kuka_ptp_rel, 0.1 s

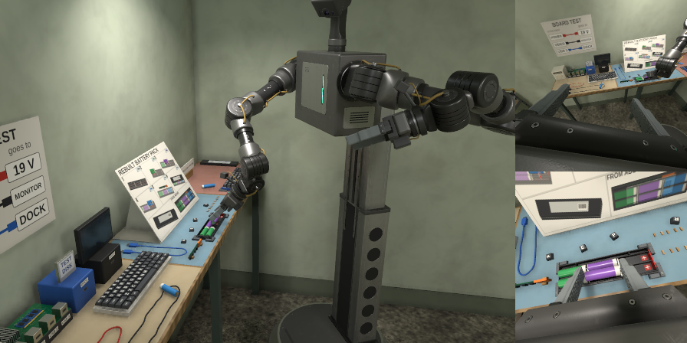R joints 69 -20 -133 71 -83 -42 48, 502 -38 58, 62 -33 -72, -47 -88 0, 64. L joints 104 131 -83 118 -52 40 -132, 283 565 470, 79 -47 -40, -60 -73 -32, 110. Torso joints 929. Base. Camera 773 1378 703, -28 -91 -31, -96 30 0

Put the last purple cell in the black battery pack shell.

R: PTP_REL {A1 -0.73, A2 -0.06, A3 -0.52, A4 -1.05, A5 0.93, A6 -0.27, A7 -0.79}
R: GRIP(54.8)
